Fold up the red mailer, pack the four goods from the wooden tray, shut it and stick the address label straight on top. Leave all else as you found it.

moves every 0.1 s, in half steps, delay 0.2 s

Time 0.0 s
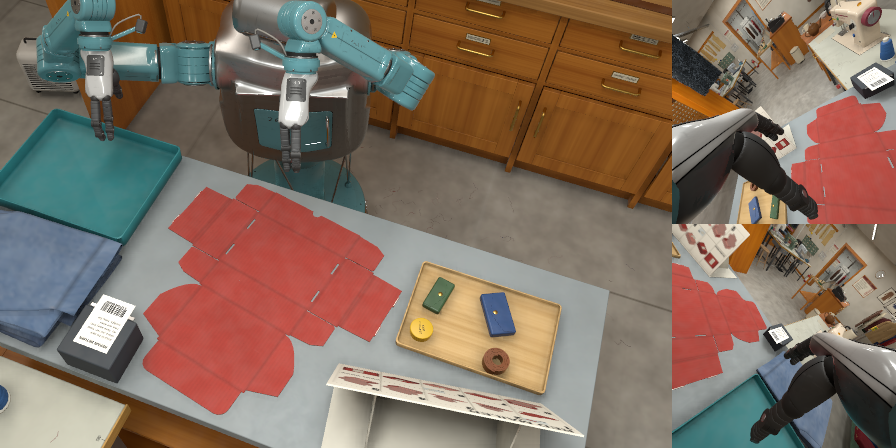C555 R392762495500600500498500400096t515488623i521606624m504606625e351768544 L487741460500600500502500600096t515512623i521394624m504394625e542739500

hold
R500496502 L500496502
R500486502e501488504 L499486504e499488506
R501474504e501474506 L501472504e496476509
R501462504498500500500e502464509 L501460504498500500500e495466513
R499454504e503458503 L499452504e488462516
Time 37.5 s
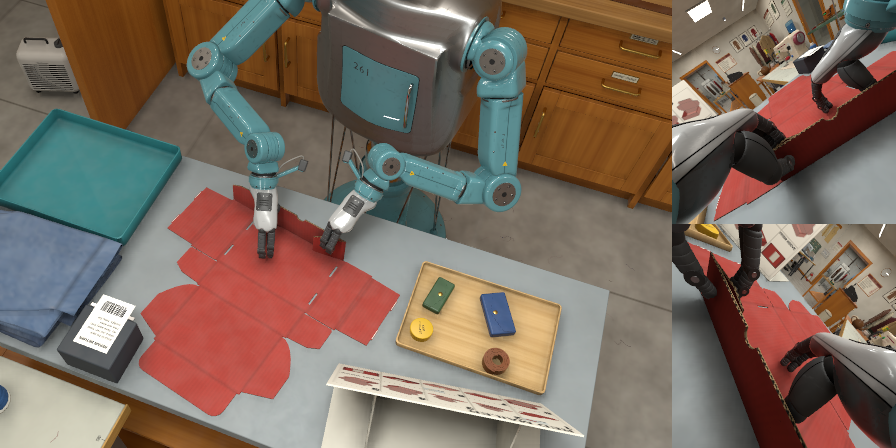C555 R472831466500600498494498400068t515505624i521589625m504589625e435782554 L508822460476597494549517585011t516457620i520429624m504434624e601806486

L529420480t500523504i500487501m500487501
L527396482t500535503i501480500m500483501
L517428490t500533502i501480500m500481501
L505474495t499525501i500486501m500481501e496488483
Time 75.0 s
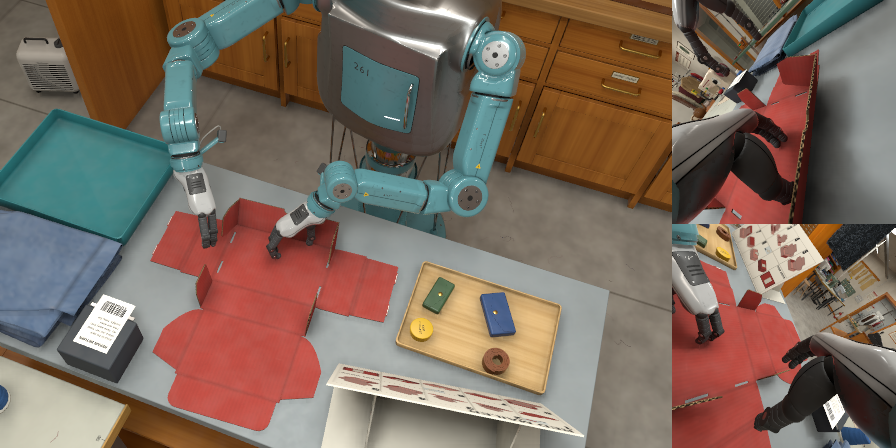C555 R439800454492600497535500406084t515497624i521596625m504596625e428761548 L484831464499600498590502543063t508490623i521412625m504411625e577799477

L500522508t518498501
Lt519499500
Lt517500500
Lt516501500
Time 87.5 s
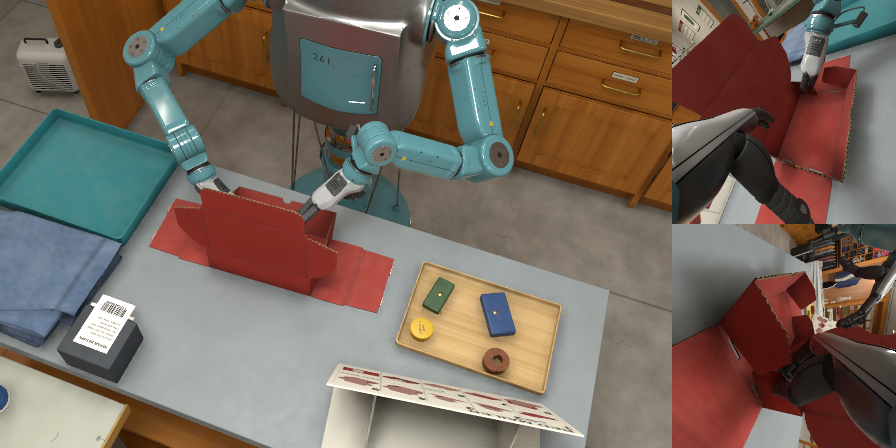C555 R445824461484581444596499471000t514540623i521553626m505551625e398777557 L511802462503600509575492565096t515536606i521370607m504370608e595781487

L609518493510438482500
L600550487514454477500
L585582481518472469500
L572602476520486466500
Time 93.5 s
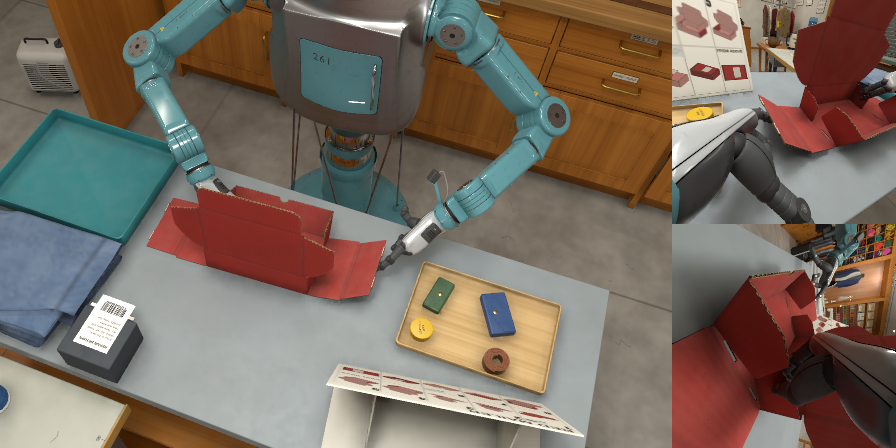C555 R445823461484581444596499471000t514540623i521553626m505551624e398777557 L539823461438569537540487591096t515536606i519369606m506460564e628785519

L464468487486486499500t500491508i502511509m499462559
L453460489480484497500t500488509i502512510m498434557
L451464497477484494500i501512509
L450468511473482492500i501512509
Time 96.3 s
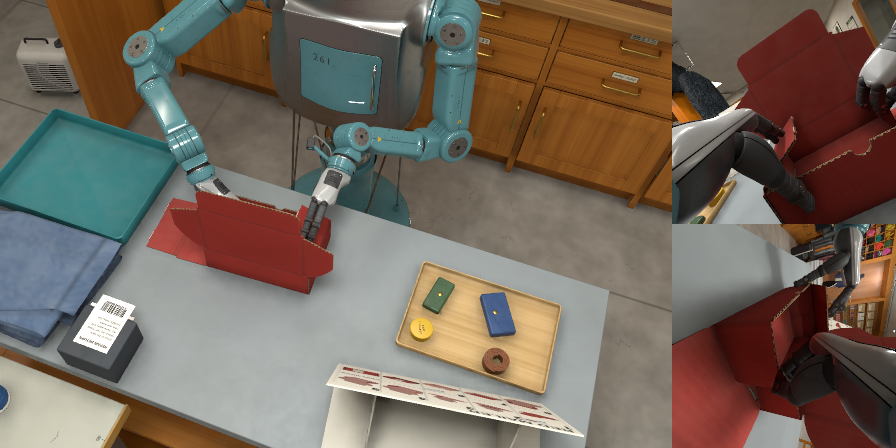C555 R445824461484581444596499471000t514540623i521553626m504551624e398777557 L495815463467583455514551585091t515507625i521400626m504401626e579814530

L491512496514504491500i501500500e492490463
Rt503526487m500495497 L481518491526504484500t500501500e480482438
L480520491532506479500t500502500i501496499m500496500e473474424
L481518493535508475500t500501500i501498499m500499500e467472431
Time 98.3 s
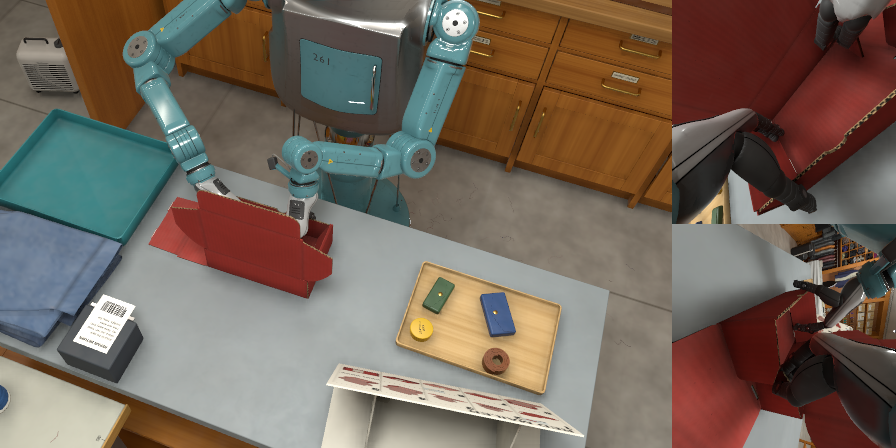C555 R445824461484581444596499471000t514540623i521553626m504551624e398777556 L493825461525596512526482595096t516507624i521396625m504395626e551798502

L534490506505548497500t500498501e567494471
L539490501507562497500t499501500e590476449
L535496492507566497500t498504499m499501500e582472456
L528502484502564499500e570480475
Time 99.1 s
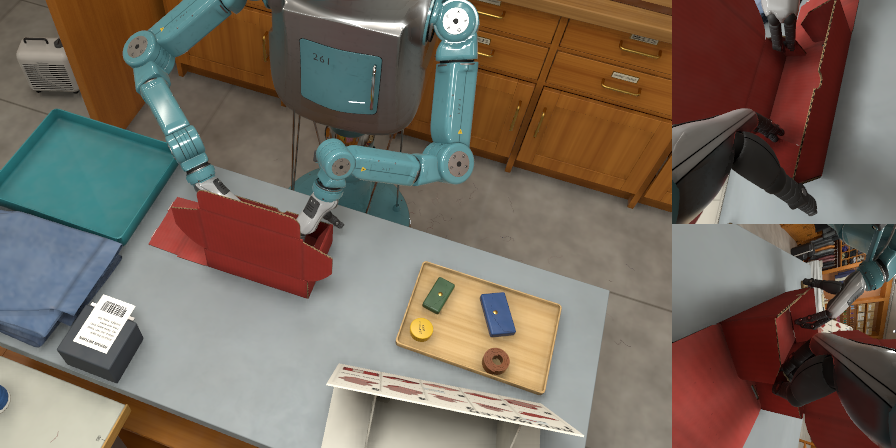C555 R445824461484581444596499471000t514540623i521553626m504551624e398777557 L503823458530595493581479555096t515510624i521396625m504397625e576792492

L522510468486564505500
L517510465484564508500m499500500
L514510460483562512500
L512512458480560514500
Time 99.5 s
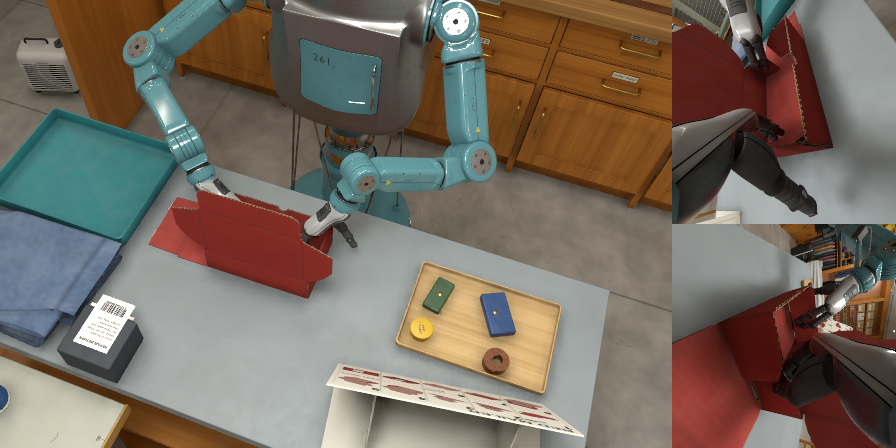C555 R445824461484581444596499471000t513540623i520553626m504551624e398778557 L506824451518594472598485513096t515510624i521396625m504395625e587790491

L510512457480558514500m500502500
L507508469486538509500
hold
hold
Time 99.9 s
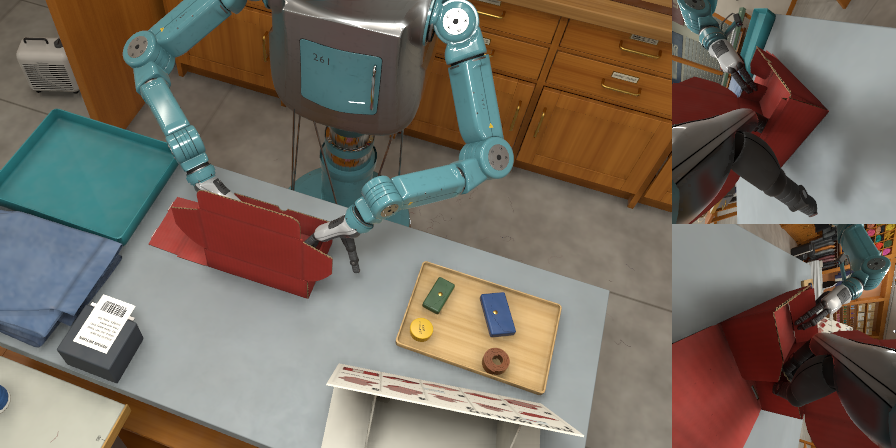C555 R445824461484581444596499471000t513540623i519553626m504551624e398778557 L507826443494590457596493472096t515510624i521394624m503395625e593787491

L503502497500500500500i500504501
hold
hold
Lt501494501i499505502
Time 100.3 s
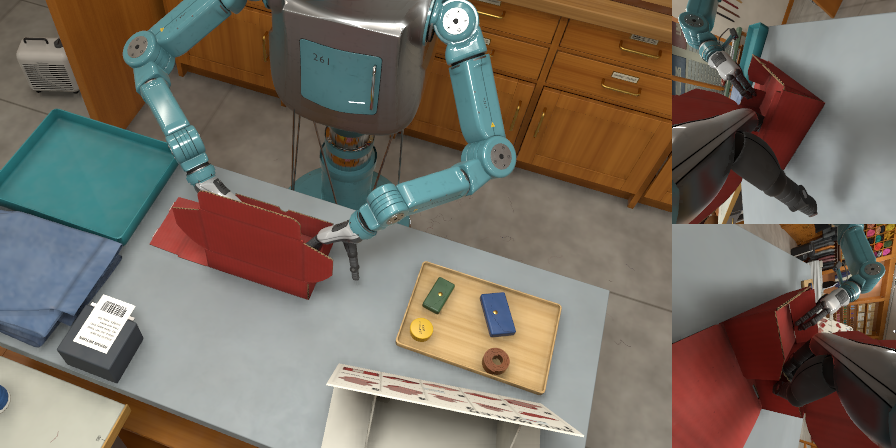C555 R445824461484581444596499471000t513540623i519553626m503551624e398778556 L507826442492590457595494469096t515510624i521394624m503395625e593787491

Lt502486502
Lt504472503
Lt503474502
Lt503472499
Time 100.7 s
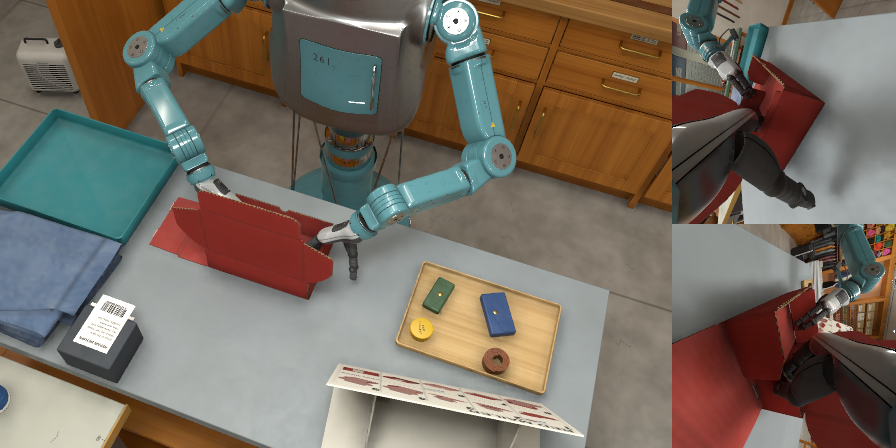C555 R445824461484581444596499471000t513540623i519553626m503551624e398778556 L507826442492590457595494469087t517497626i521395624m504396625e593787491

Lt503472496i500504501
Lt503473493
Lt503476493
Lt503480493
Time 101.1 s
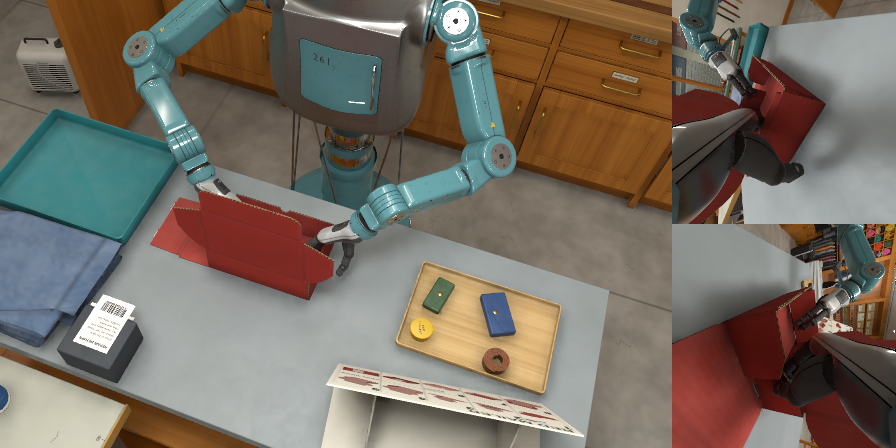C555 R445824461484581444596499471000t513540623i519553626m503551624e398778556 L507826442492590457595494469048t521459622i521395624m504396625e593787491

hold
hold
hold
L495504497502498500500t491519507i500497499m501503500
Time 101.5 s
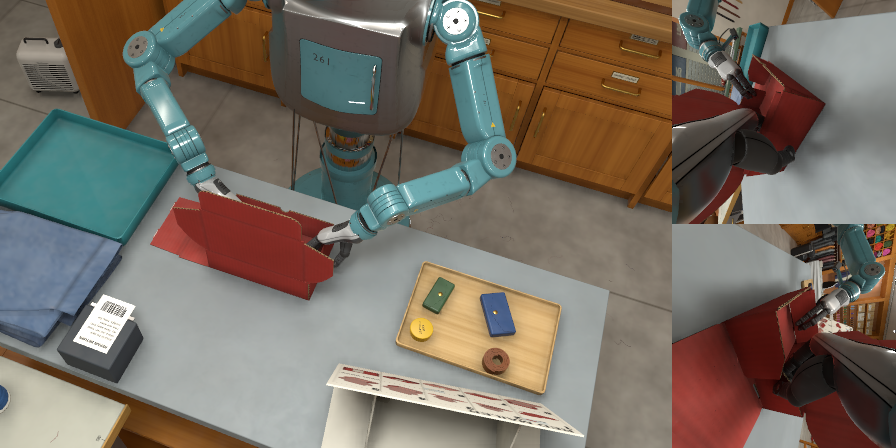C555 R445824461484581444596499471000t513540623i519553626m503551624e398778556 L507826442492590456595494469033t524444617i521395624m504396625e593787491

L487508495506496501500t491517508m501506500
L483510492508496502500
L483508494506496501500t497505502m500500501
L483508494506496501500t499499500
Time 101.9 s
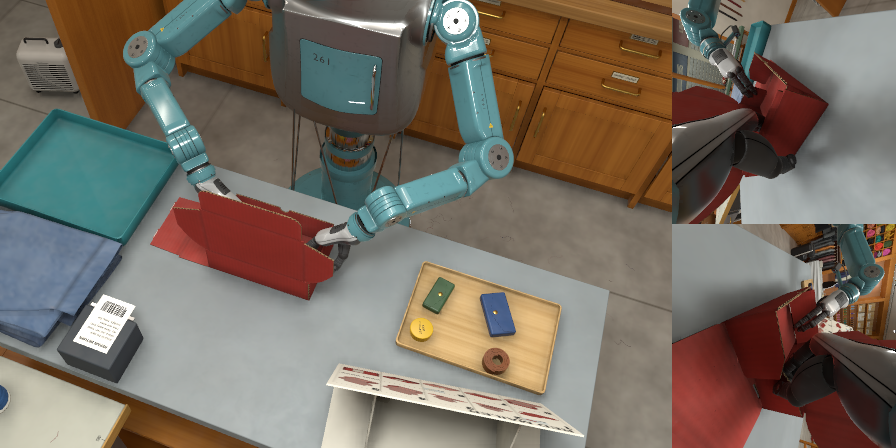C555 R445824461484581444596499471000t513540623i519553626m503551624e398778556 L505827442492591459596496471048t516459624i521392623m504400625e590787490

L483508494506496501500t500497500m500498500
L483508494506496501500t500498500
L483508494506496501500t500498500m500499500
L483508494506496501500t501494498i500505502m500502501
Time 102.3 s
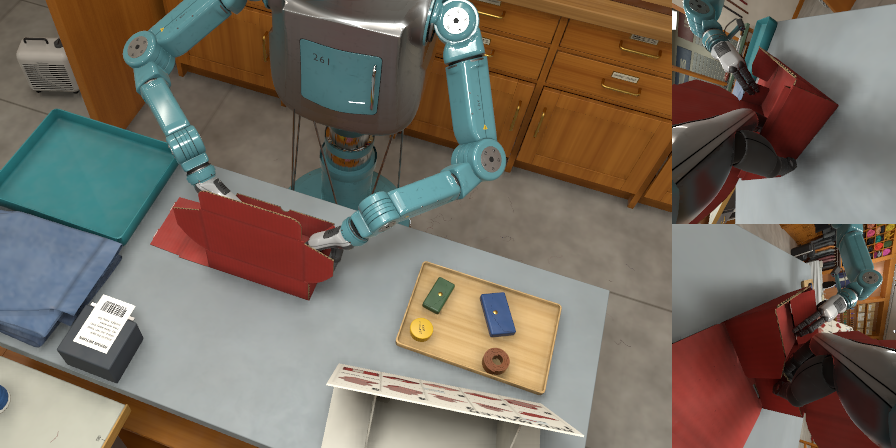C555 R445824461484581444596499471000t513540623i519553626m503551624e398778556 L502829441492593463596498474048t515458624i521392623m504397625e586788489

L483508494506496501500t501493497i500506502
L486506497t501490496i500506502m500504500
Lt501489496i500504501
L492502500501500502500t501486496
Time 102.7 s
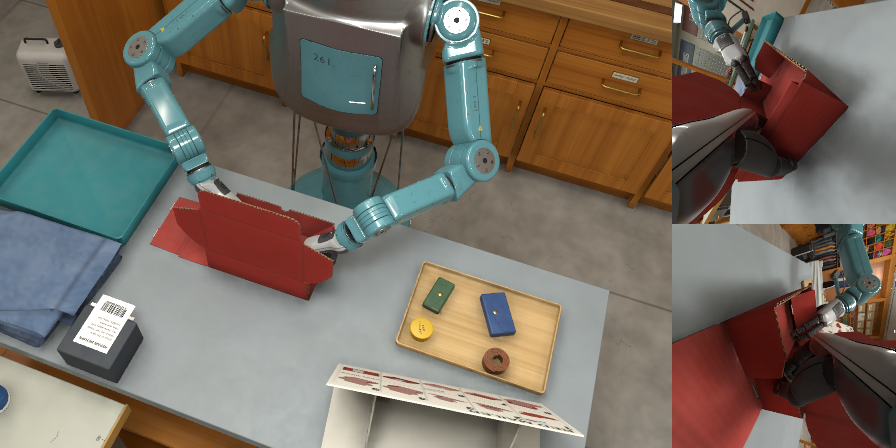C555 R445824461484581444596499471000t513540623i519553626m503551624e399778556 L499830440493594466597499476048t515460625i521397625m504398626e583788489

Lt501485495
Lt502484494i500502500m500502500
Lt502484494i500502501m500503501
Li500496499m500507500
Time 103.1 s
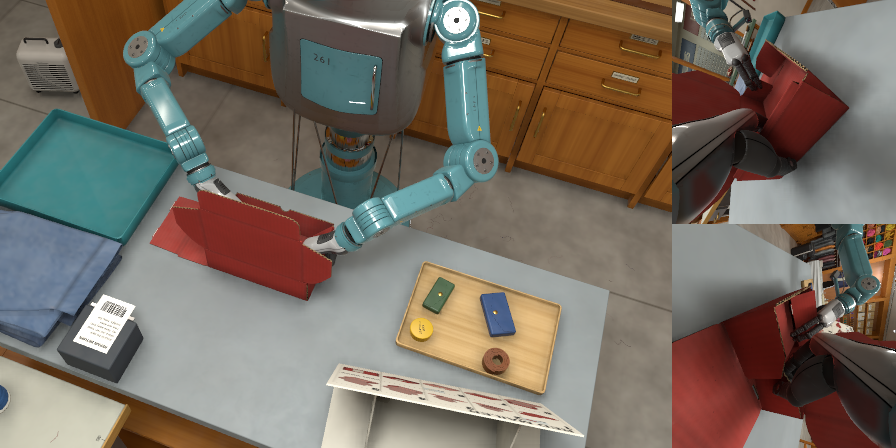C555 R445824461484581444596499471000t513540623i519553626m504551624e398778557 L499830440492594467597500477045t515459624i521399625m505398625e583788489

Lm499515500
Li500493497
Lm499512500
Lt503484494i500497499
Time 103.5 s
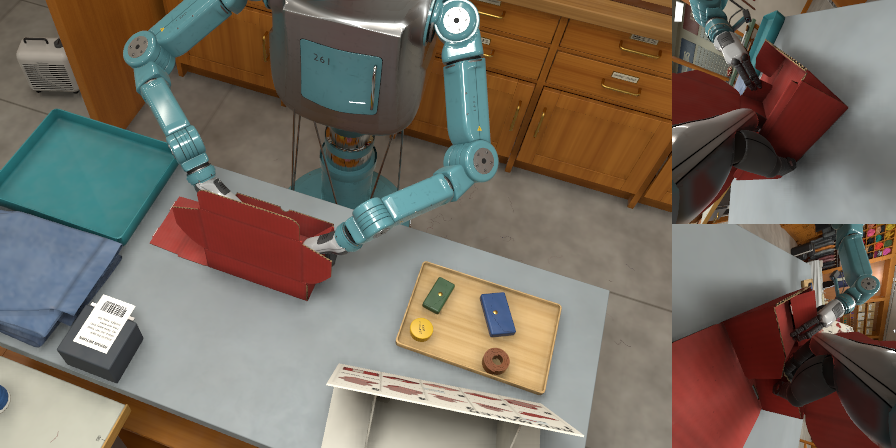C555 R445824461484581444596499471000t513540623i519553626m504551624e398778557 L499830440493594467597499476045t514459624i521396625m505402626e583788489

L493500503500500502500i500499500m499509500
hold
hold
hold
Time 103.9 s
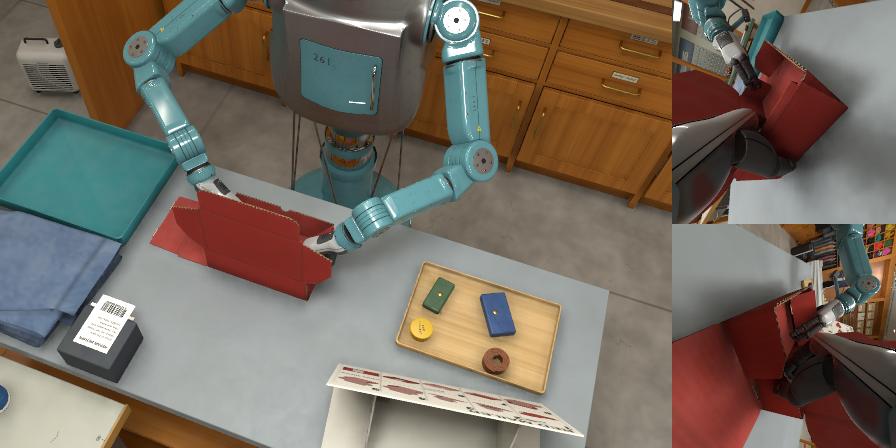C555 R445824461484581444596499471000t513540623i519553626m504551624e398778557 L499830440493594467597499476046t514459624i521395624m504402626e583788489

hold
L494494501t501500500i500504501m500499499
L496488499
L499482498
L502482499i500506500m500501500
L502488499m500501500
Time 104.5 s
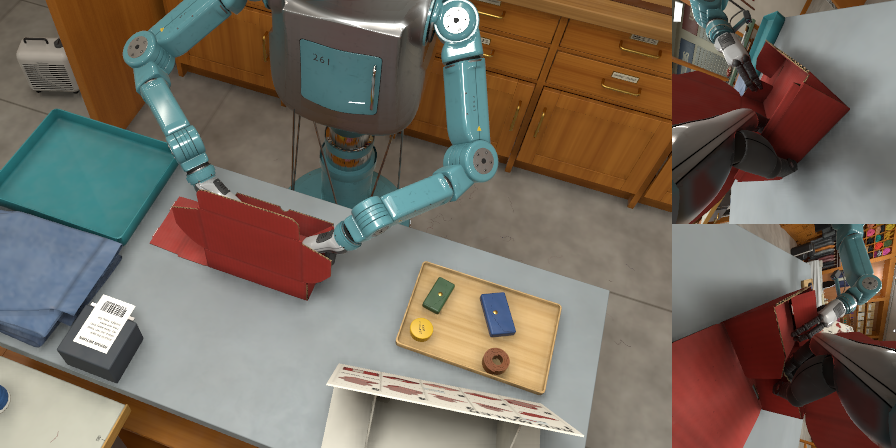C555 R445824461484581444596499471000t513540623i519553626m504551624e398778557 L499829440492594467597499476049t514462625i521398625m504398625e583787488

Lt501487496i500506502m500505501
L501498496t503477491i500511503m500510501
Lt504469486i499518503m500514501
Li499517502
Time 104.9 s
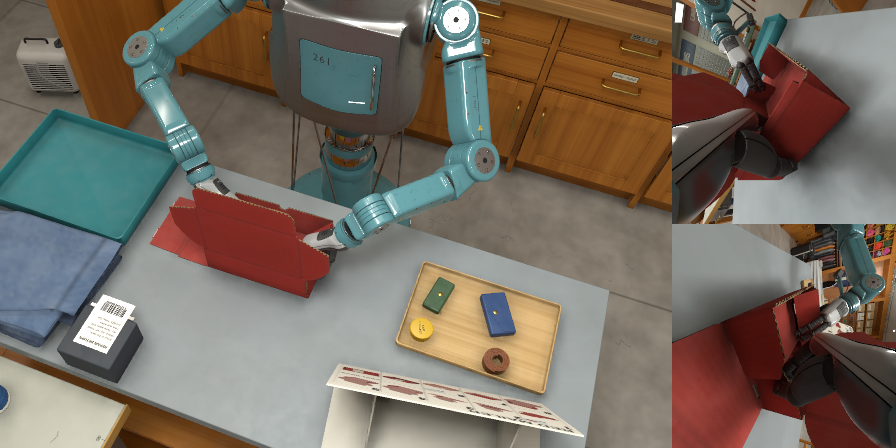C555 R445824461484581444596499471000t513540623i519553626m504551624e398778557 L500827440493594467597499476043t515458624i522402626m505399625e584787488

Li498515501
hold
Rm501496498
hold
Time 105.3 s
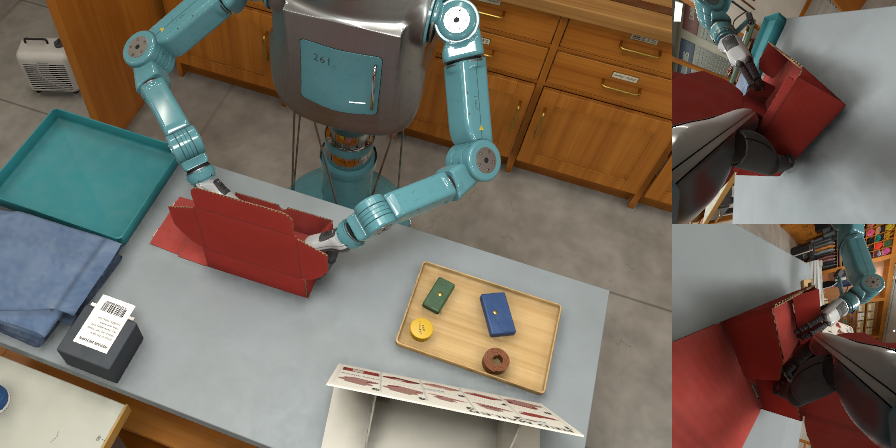C555 R445824461484581444596499471000t513540623i519553626m504551624e398777557 L500827440493594466597499476032t514454623i522408627m505405626e584787488

hold
L494504501
L496510501
L496514501t505478489
L498514501
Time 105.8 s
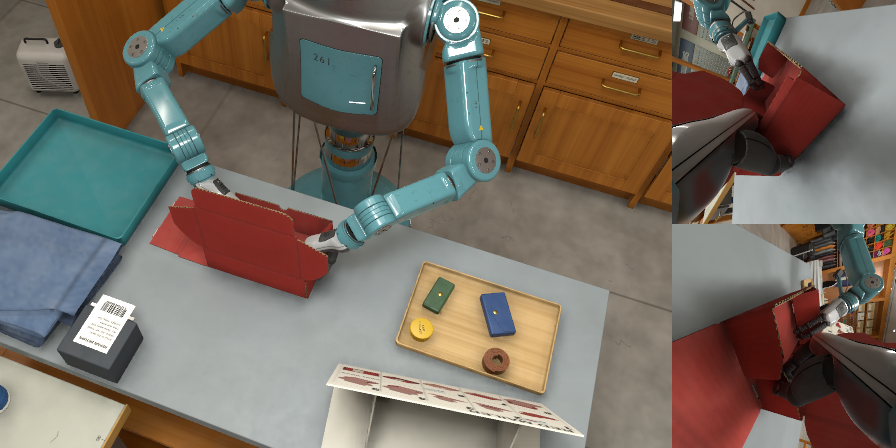C555 R445824461484581444596499471000t513540623i519553626m504551624e398777557 L500828440493594466597499477032t514454623i522408627m505405626e584787488

L496508501
L496504501
hold
hold
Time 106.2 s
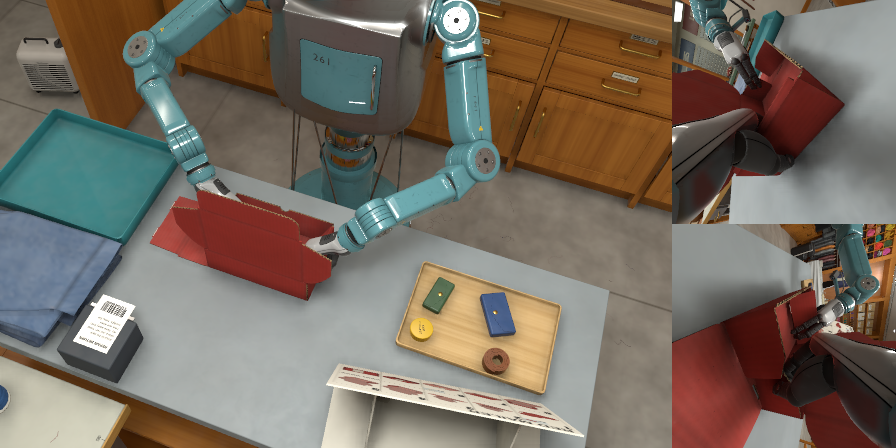C555 R445824461484581444596499471000t513540623i519553626m504551624e398778557 L501830439492594466597499476031t515453623i522408627m505405626e584788489

hold
L496500501506500499500
L494500499513500497500t505479490i498511500m500506499
L494500499516498494500
L494500499516498494500
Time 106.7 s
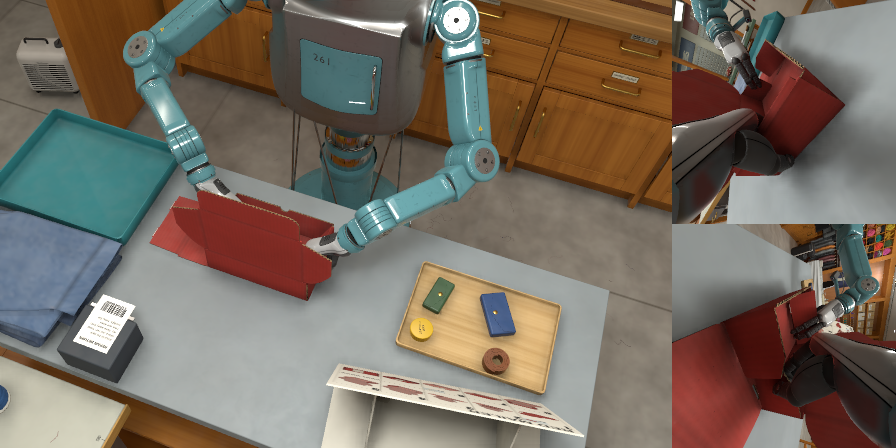C555 R445824461484581444596499471000t513540623i519553626m504551624e398778556 L501830439494595470597499476031t515453623i522409627m505405626e582787488

L494500499514498495500
L494500499514500495500t505480491
L494500499516500494500
L494500499516498494500
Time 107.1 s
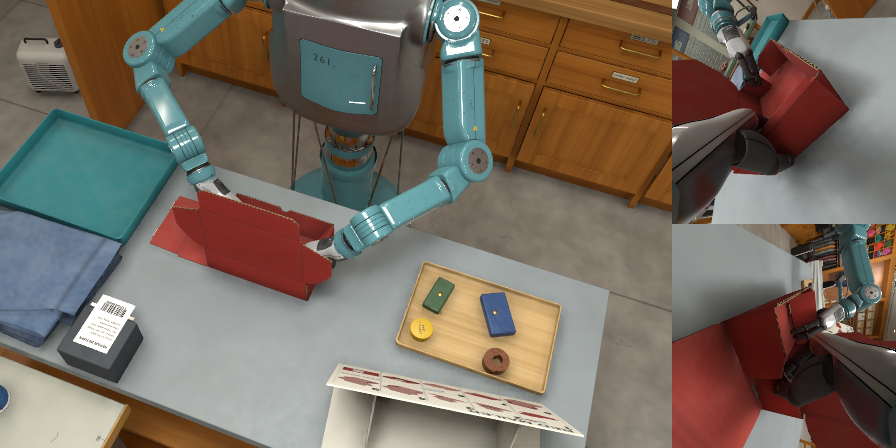C555 R445824461484581444596499471000t513540623i519553626m504551624e398778556 L501830439499598480597497477031t515453623i522409627m504405625e578784486

L494502501516498494500
L494502501514498495500
L494502501509500496500t505479491i498511500m501508500
L494502501504500499500
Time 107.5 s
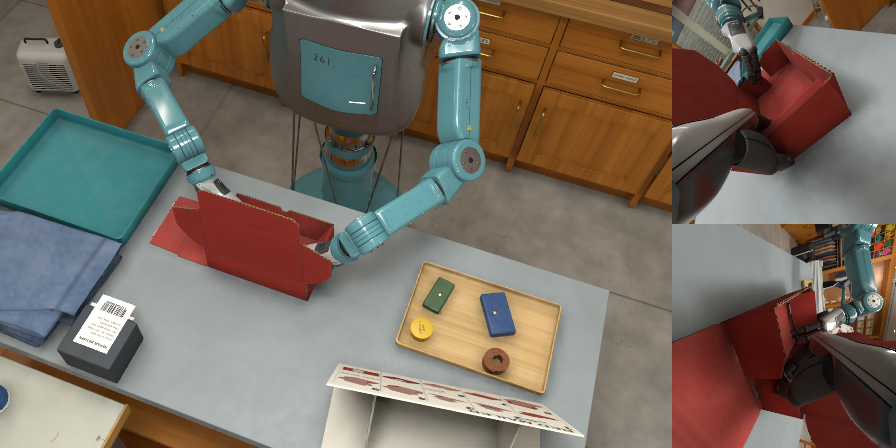C555 R445824461484581444596499471000t513540623i519553626m504551624e398778556 L501830439503599490597494477031t515453623i522410627m504405625e573782484

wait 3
L498502501
L500502500
L502502499
L504502499
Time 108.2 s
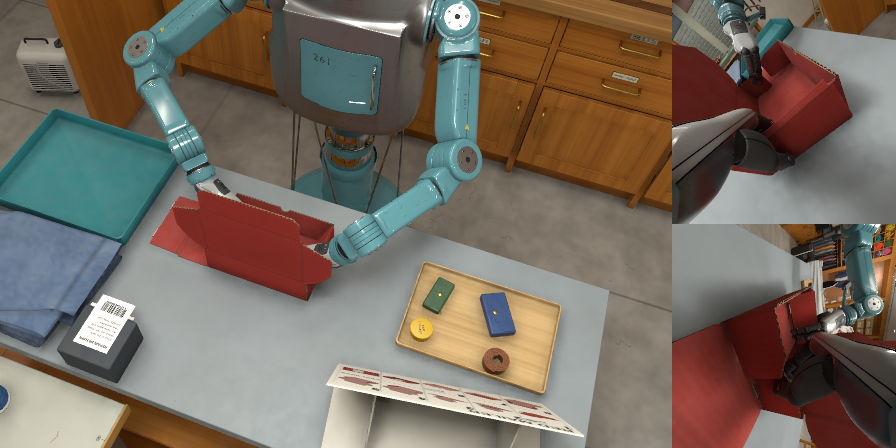C555 R445824461484581444596499471000t513540623i519553626m504551624e398778556 L501830439504600491597494477030t515453624i522410627m505406625e572781483

L504502499
L505500497t505482491i497511500
hold
Lt504484492
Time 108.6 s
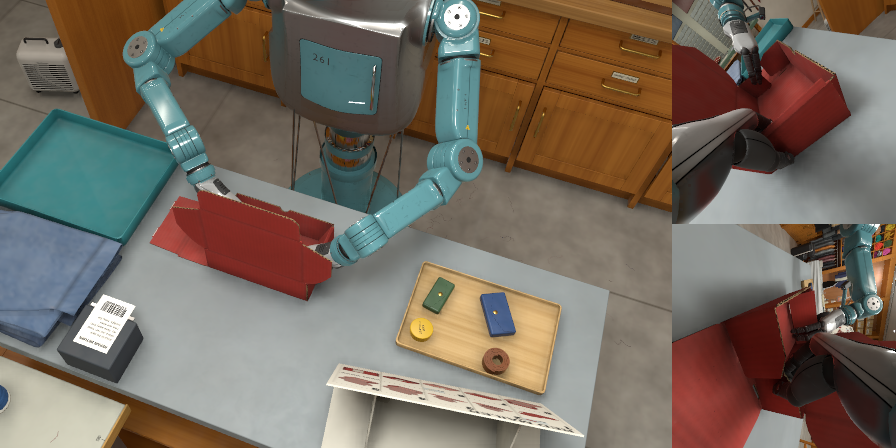C555 R445824461484581444596499471000t513540623i519553626m504551624e398778557 L501830439504600491597494477029t515451623i522409627m505405625e573781483

L502500499
hold
Lt504486493m500509500
hold
Ri500478489m500496499
hold
Lt503494496i500503500m500507501
Lt505486491i500510500m500512500
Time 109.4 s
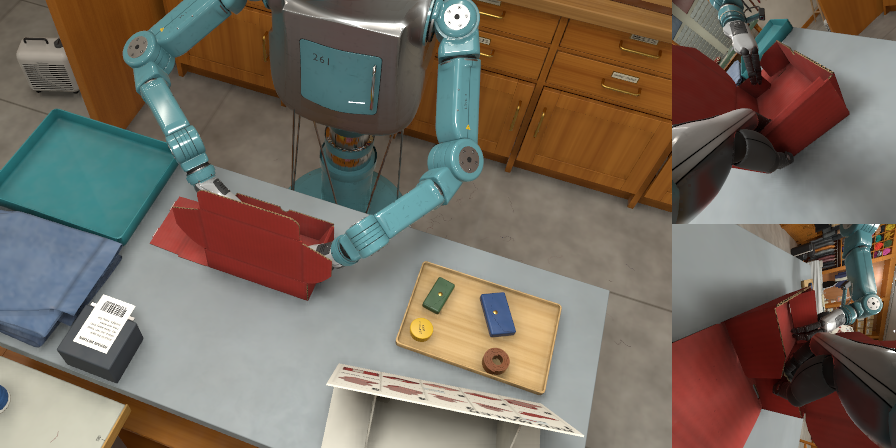C555 R445824461484581444596499471000t513540623i520553626m504551625e398778556 L502830439504600491597494477028t515450622i521409626m504405625e573781483

Lt505486492
Lt504486492
Lm500510500
hold
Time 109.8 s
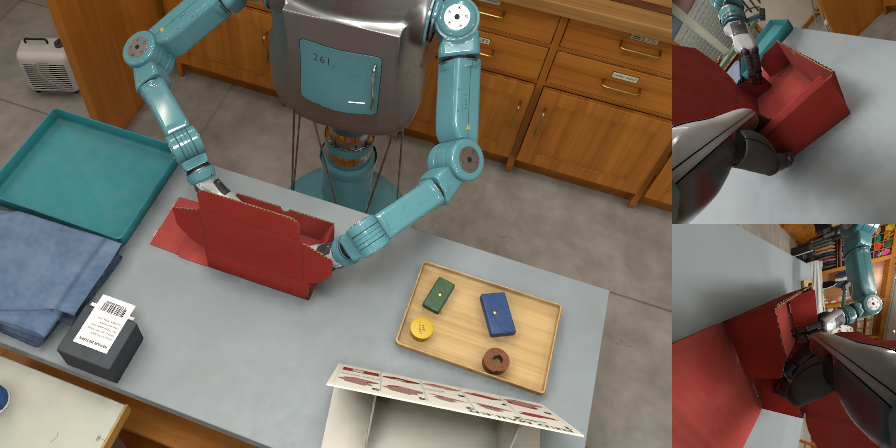C555 R445824461484581444596499471000t513540623i520553626m504551625e398778557 L502830439504600491597495477028t516451621i522410626m504406625e573781483

Li500508500
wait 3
L505500497
L509500496
L512500495
Rt504526488i499479490m501495497 L512502493
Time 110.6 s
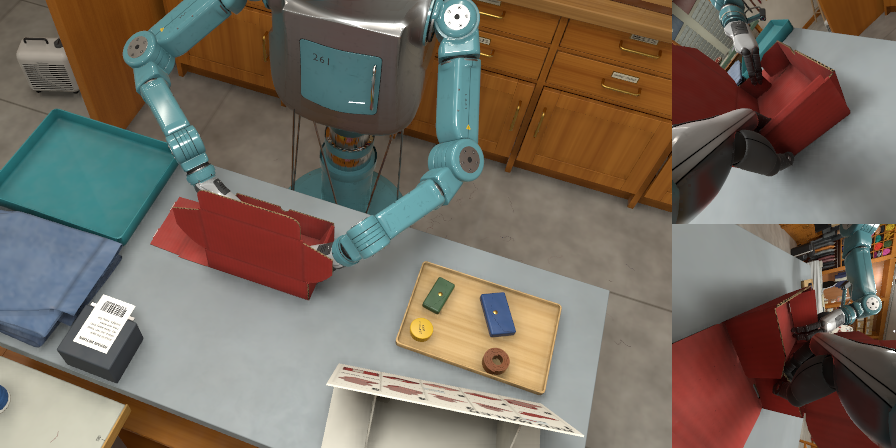C555 R445824461484581444596499471000t513540623i520553625m504552625e398778557 L502830439503600492597495477027t517450621i523410626m505406625e574781483

L512502493
L512500495
hold
L505502497
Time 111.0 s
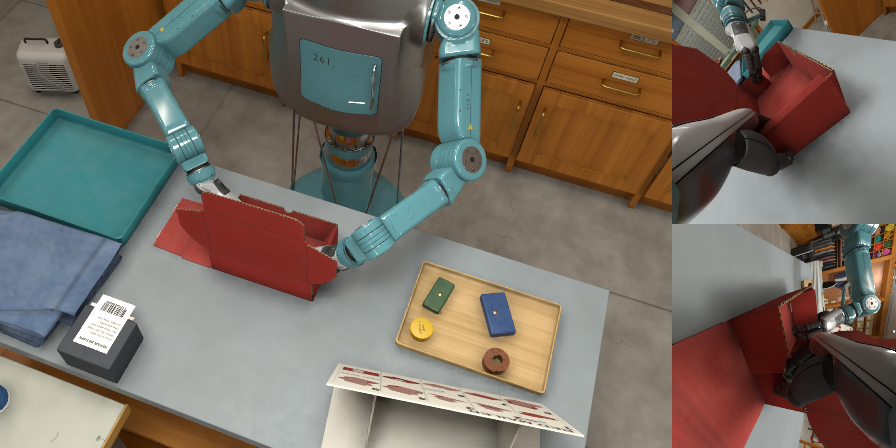C555 R445824461484581444596499471000t513540623i522551625m505552625e398778556 L505830438503600492597495477027t517450621i523409626m505407625e575781483

hold
hold
hold
L500502498489500502500t499509503i498500500m499502501
Rt505527488m500494497 L498502500478500507500t499505501i498503500m499503500
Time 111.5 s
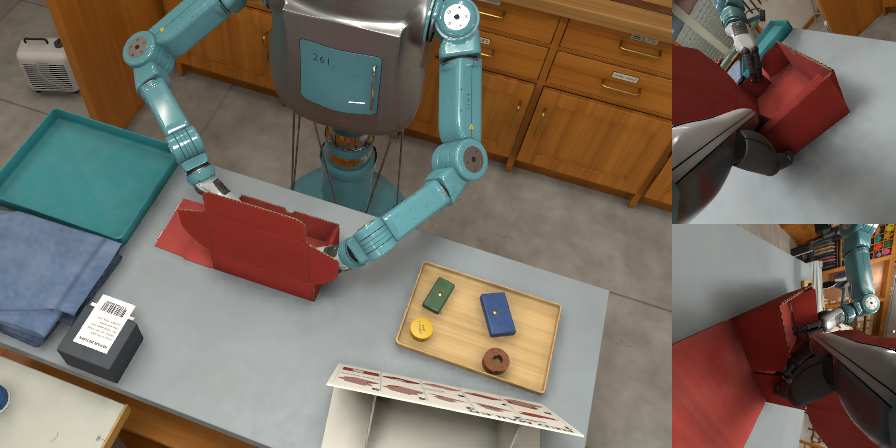C555 R445824461484581444596499471000t513540623i522551625m505552625e398778556 L505830438503600492597495477026t517449621i523409626m505407625e575781483

L497502503471500510500t500501500i498506500m500505500
L497502503471500510500
L495502503471500510500
L495502503471500511500t500496498m500503500
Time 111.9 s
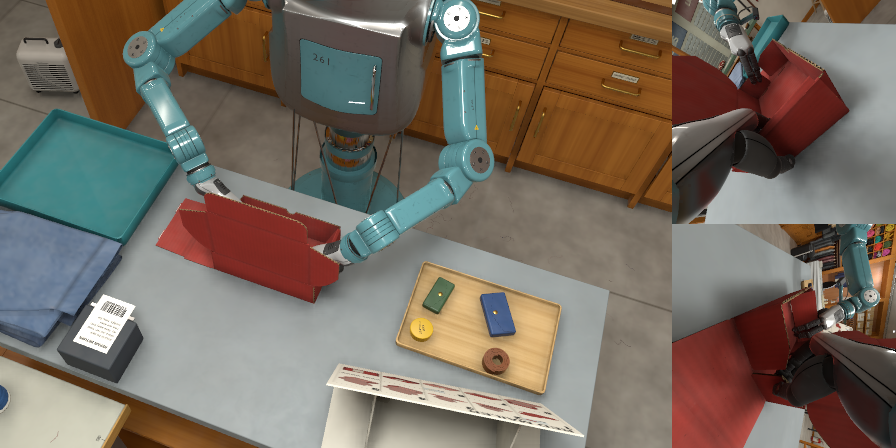C555 R445824461484581444596499471000t513540623i522551625m505552625e399778556 L505830438498597476597497477030t516454622i522411626m504408625e583786487

Rt506527487 L495502503473502510500t501495498
L495502503473502508500t501494498
L496502501473500508500i499503500m500501500
L496502501476498507500t502493497m500502500
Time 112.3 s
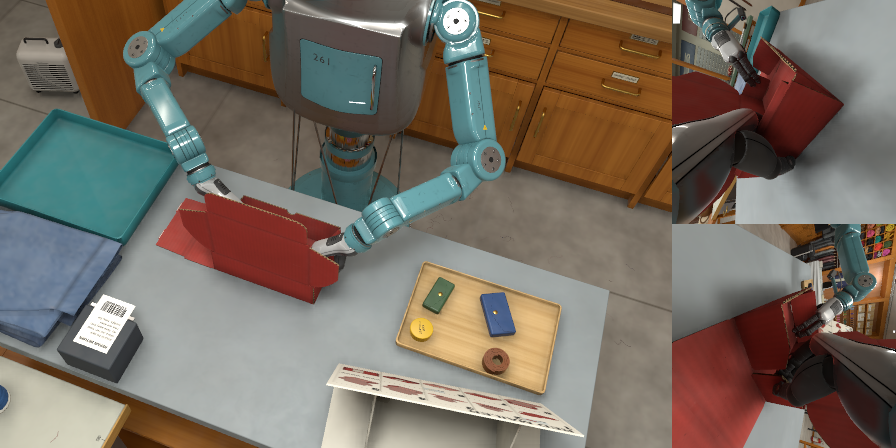C555 R445824461484581444596499471000t513540623i522551625m504552625e399778556 L504830438491590457597499477030t515456622i522412626m504410625e589790492

L498502501476498507500t502492497
L498504501476500507500
L498504501476500505500
Rt507527487m500493497 L498504501476498505500
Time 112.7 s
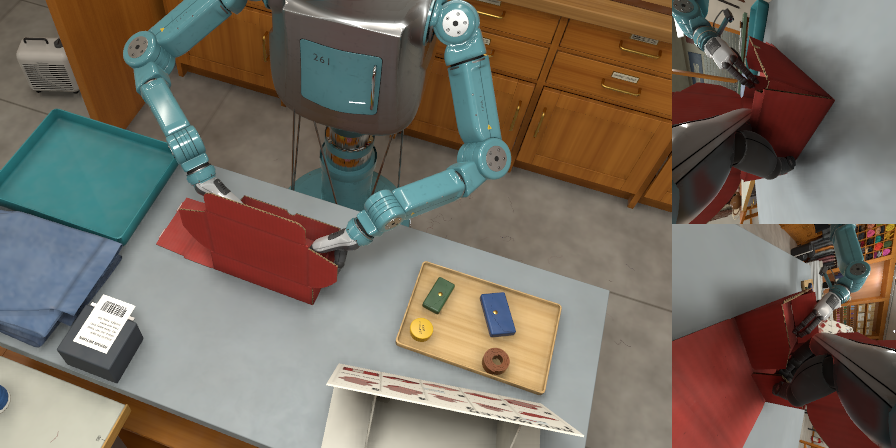C555 R445824461484581444596499471000t513540623i522551625m504552625e398778556 L504830437486580441597500477030t515456623i522412626m504411625e593793496

L499508504474498504500
L499512504474500504500t499491497m500501500
L501516504483502504500
L501520506t498492497i500504500
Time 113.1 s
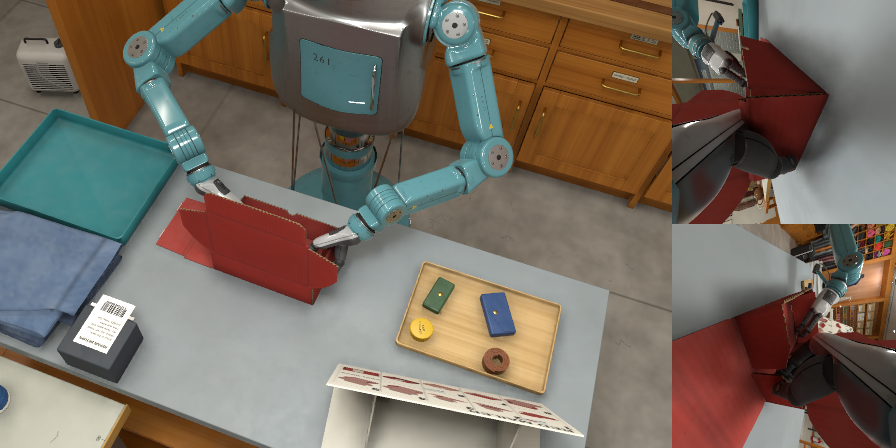C555 R445824461484581444596499471000t513540623i522551625m504552625e399778556 L503829437485569429598500479030t518457623i521413626m504412625e595796500

hold
Lm500501500
Lt499491497i500503500
hold
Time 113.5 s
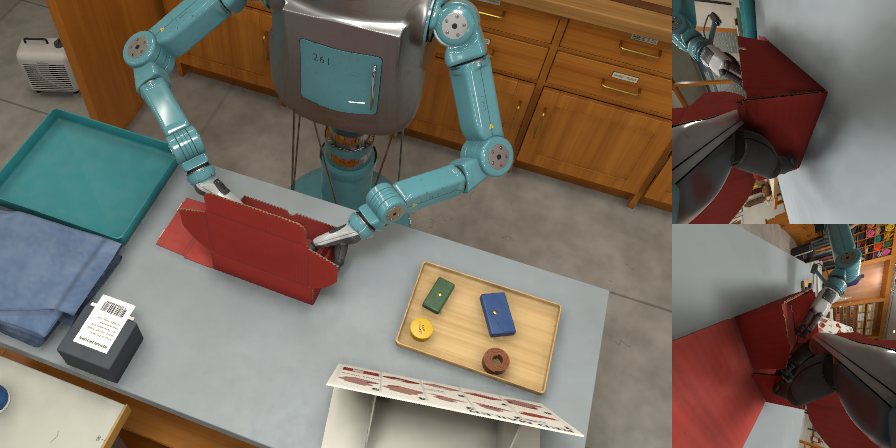C555 R445824461484581444596499471000t513540623i522551625m504552625e399778556 L503828437484567428598500479029t517457623i521415626m504413625e595796500

hold
L501524506t499492497i500502500
L499528506t499493498
L497530505i500501500
L496534507t499493498m500499500
Rt508528487 L496536507
L496538507
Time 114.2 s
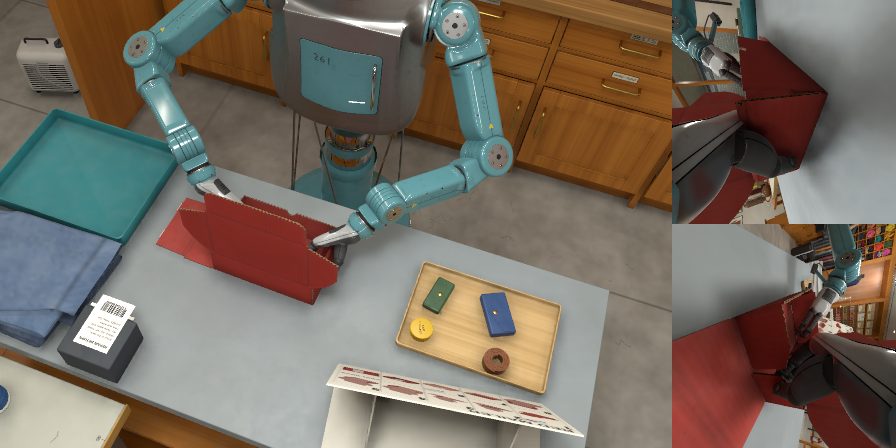C555 R445824461484581444596499471000t513540623i522551625m504552625e399778556 L503828437483567428598501478029t517459624i521415626m504413625e595796500

L497538505490500500500t500492497
hold
hold
hold
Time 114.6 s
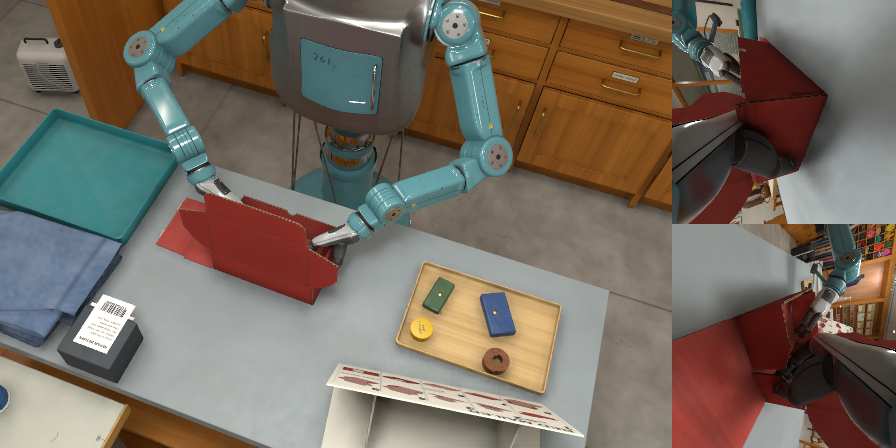C555 R445824461484581444596499471000t513540623i522551625m504552625e399778556 L502829437484568429598501478031t515460624i521415626m504413625e594796500

hold
L499522504
L501510502
L503504497488502499500
L506502491487504495500t501492497
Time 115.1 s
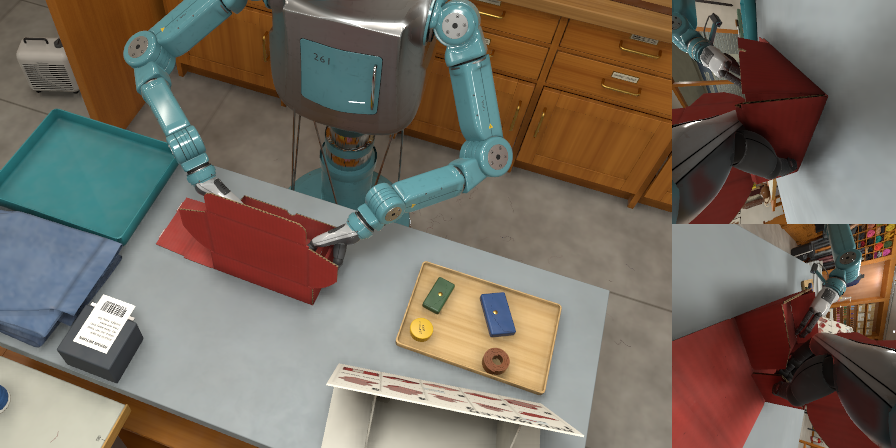C555 R445824461484581444596499471000t513540623i522551625m504552625e398778556 L502829437484568429598500478031t515460624i521415626m504413625e595796500

L507502487487504493500t499493498
Rt509528487m501492496 L508502483489504493500i500502500m500501500
L510508486493504494500i500503500
L509514488495504495500i500505500
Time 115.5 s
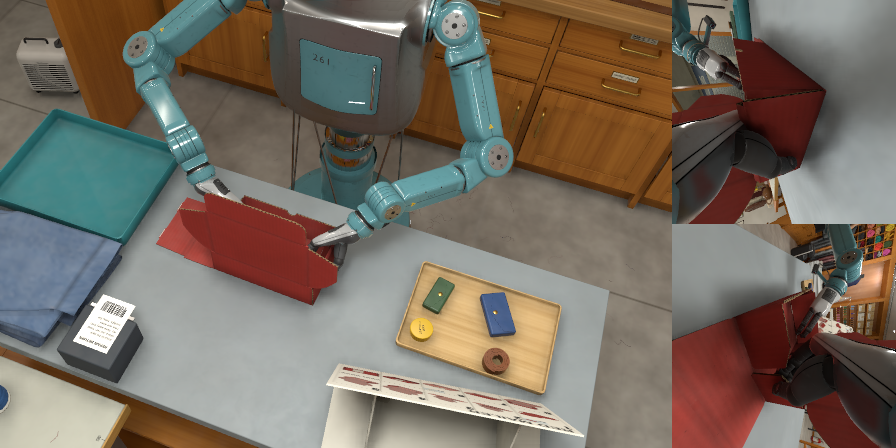C555 R445824461484581444596499471000t513540623i522551625m504552625e398778556 L503828436485565425597495476029t516457623i521414626m504413625e595795499

L508520492m500501500
L505526495t499497499
L508532494i500505500m500501500
L508536494t501494499i500503500m500501500
